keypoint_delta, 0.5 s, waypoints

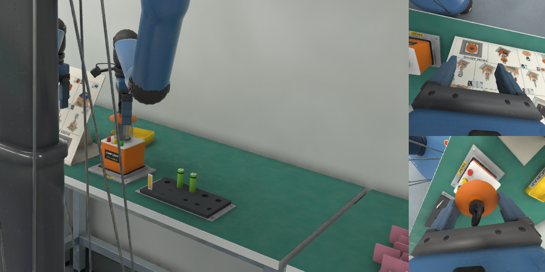R -197 583 1739, 0 100 0, -22 0 98, 83. L -425 574 1809, 0 100 0, -82 0 57, 80. Base. Camera 765, 2 34 94, 100 -7 0

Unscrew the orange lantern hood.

R501500500566500576431501420 L499500500501499500501499500 B499500500
